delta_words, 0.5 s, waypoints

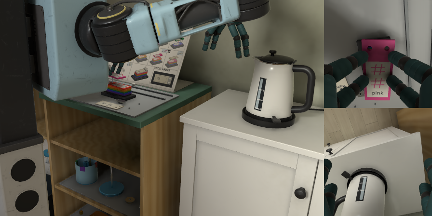R 197 203 1074, 0 100 0, -65 0 76, 112, tips 19 -66 131, 19 66 131, -19 66 131, -19 -66 131. L -194 358 1389, 0 100 1, 70 -1 71, 23, tips 19 20 130, 19 -20 130, -19 -20 130, -19 20 131. Base. Camera 463, 1 35 94, 100 -2 0

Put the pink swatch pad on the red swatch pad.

R right 0 tipaway 0 L right 9 down 1 near 15 tipnear 1 ccw 7 close 15t500494498i500510497m500509497r500490497 B500500500
